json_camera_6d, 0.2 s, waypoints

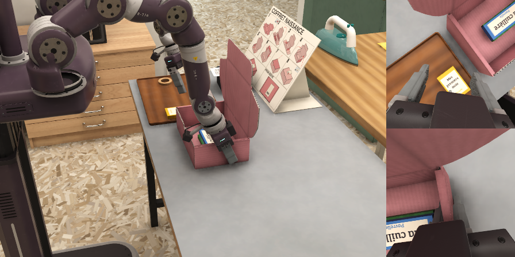R 115 87 1417, 40 73 55, 24 49 -84, 13. L -14 -152 1635, 36 89 27, -56 43 -71, 79. Base. Camera 1632, -2 -86 -52
{"right": {"position": [0.115, 0.087, 1.417], "rotation": [0.884, -0.467, -0.022, 0.240, 0.493, -0.836], "gripper": 0.013}, "left": {"position": [-0.014, -0.152, 1.635], "rotation": [0.750, -0.107, -0.653, -0.556, 0.435, -0.709], "gripper": 0.079}, "base": [0.000, 0.000, 0.000]}

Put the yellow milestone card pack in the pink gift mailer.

{"right": {"position": [0.115, 0.087, 1.417], "rotation": [0.883, -0.469, -0.023, 0.239, 0.492, -0.837], "gripper": 0.004}, "left": {"position": [-0.026, -0.148, 1.644], "rotation": [0.849, -0.197, -0.489, -0.347, 0.490, -0.800], "gripper": 0.079}, "base": [0.000, 0.000, 0.000]}
